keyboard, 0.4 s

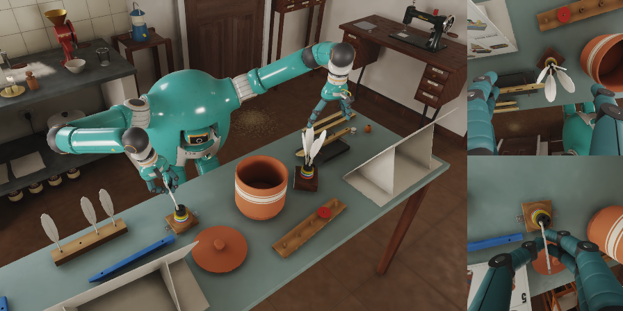R -207 824 817, 25 96 15, 80 -29 52, 0, tips 0 -8 145, 12 6 147, -12 7 146. L 328 690 1019, 0 100 1, -92 0 -40, 126, tips 0 75 145, 12 -74 147, -12 -74 147. Base. Camera 1007, 0 64 77, 100 0 0

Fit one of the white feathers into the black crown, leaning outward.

R> f1 thumb 0 -9 4 index 0 7 3 middle 0 8 3
